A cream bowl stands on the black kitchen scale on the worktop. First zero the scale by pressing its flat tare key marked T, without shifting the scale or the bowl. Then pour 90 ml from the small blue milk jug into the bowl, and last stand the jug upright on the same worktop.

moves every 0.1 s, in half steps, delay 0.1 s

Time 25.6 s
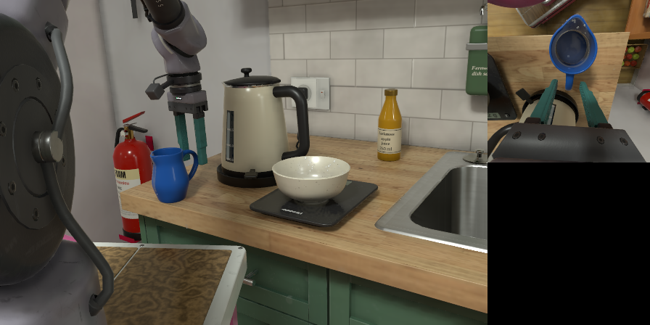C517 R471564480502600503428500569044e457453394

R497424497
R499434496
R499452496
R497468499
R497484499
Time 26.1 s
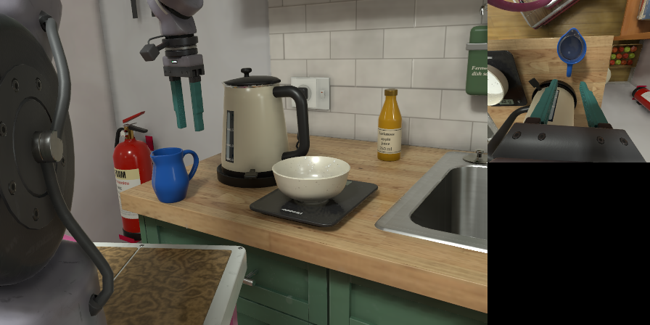C517 R471547479502600503428500569044e457446389

hold
hold
hold
hold
hold
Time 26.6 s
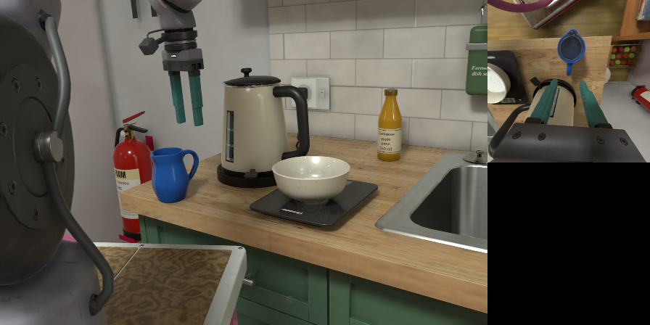C517 R471545479502600502428500569044e457445389

hold
hold
hold
hold
hold
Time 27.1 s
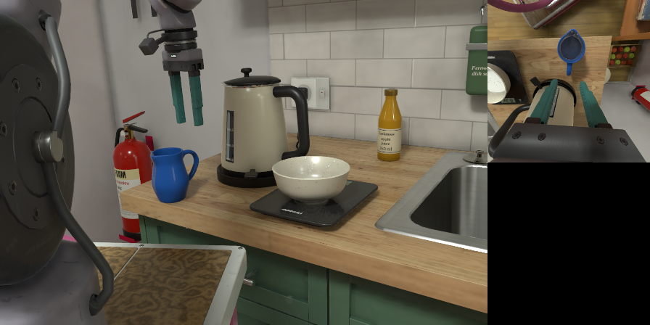C517 R471545479502600502428500569044e457445389

hold
hold
hold
hold
hold
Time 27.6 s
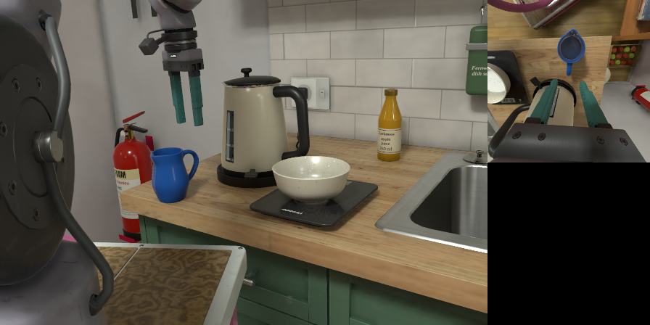C517 R471545479502600502428500569044e457445389

done
